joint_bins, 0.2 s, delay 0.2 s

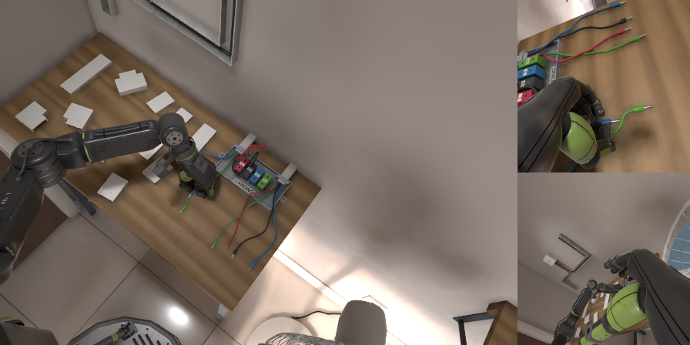R joints -6 69 40 139 -55 41 -109, 307 -168 384, -11 99 -1, 99 11 -1, 96, tips 15 -12 123, 21 106 124, 4 106 125, -13 107 122, -28 104 102. L joints 62 49 -61 74 96 -75 -35, 514 278 -2, -27 3 -96, -54 82 17, 4, tips 18 -33 106, 18 -61 108, 6 -43 74, -10 -40 66, -21 -39 60. Torso joints 400. Base. Camera 321 -88 1043, 33 27 -90, 80 -59 11

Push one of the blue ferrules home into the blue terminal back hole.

128 128 128 128 128 128 128 255 128 128 128 128 128 128 128 128 128 128 128 128 128 128 128 128 128 128 128 128 128 128 12 128 128 128 128 128 128 128 128 128 128 128 128 128 128 128 128 128 128 128
